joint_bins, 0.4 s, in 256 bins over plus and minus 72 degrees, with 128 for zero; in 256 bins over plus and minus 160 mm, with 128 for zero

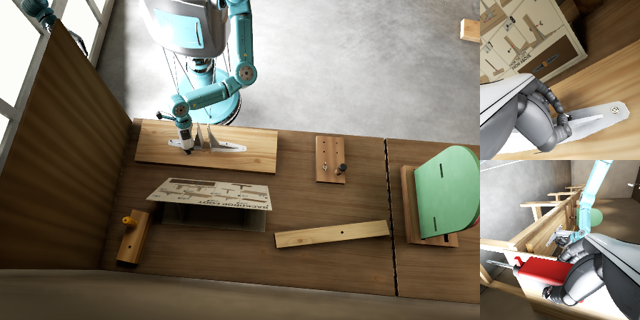R joints 67 92 -51 119 128 -50 -98, 450 -311 262, 68 14 -72, -18 98 1, 36, tips 16 19 125, 22 69 125, 4 71 125. L joints 72 23 -67 79 37 -92 77, 598 168 57, -16 -6 -99, -85 -50 17, 0, tips 18 -36 107, 19 -55 108, 7 -45 66. Torso joints 289. Base. Camera 1030 502 1294, -32 -8 -94, -26 97 1

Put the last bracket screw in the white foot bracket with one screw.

128 128 128 128 128 128 128 56 128 128 128 128 128 128 128 128 128 128 128 128 127 128 128 128 0 128 128 128 128 128 128 128 128 128 128 128 128 128
